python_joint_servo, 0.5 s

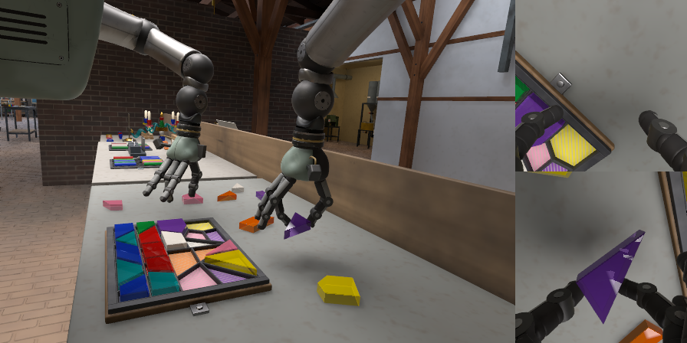R joints 94 26 -111 104 -67 -1 13, 487 -91 84, 0 5 -100, -90 44 2, 29, tips 0 -25 144, 23 77 146, 0 22 146, -23 78 145. L joints 94 47 -116 128 -71 -6 21, 355 215 73, -11 0 -99, 83 55 -9, 72, tips 0 46 145, 23 -103 129, 0 -44 146, -23 -98 133. Torso joints 846. Base. Camera 69 -568 298, 54 82 -19, 84 -54 5
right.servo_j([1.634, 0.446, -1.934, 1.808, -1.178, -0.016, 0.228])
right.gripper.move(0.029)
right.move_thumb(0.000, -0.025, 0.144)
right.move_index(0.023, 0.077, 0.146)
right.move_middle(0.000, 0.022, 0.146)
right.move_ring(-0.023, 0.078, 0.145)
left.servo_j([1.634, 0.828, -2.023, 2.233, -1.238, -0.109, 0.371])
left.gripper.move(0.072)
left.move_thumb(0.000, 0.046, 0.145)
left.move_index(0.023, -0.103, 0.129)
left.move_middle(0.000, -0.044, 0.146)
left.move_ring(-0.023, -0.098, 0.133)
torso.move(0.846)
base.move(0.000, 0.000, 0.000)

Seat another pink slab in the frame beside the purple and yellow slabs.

right.servo_j([1.528, 0.660, -1.870, 2.210, -1.196, -0.238, 1.398])
right.gripper.move(0.015)
right.move_thumb(0.000, -0.014, 0.141)
right.move_middle(0.000, 0.008, 0.141)
right.move_ring(-0.023, 0.079, 0.145)
left.servo_j([1.630, 1.077, -2.021, 2.069, -1.197, -0.121, 0.672])
left.move_thumb(0.000, 0.045, 0.145)
left.move_index(0.023, -0.102, 0.129)
left.move_ring(-0.023, -0.102, 0.129)
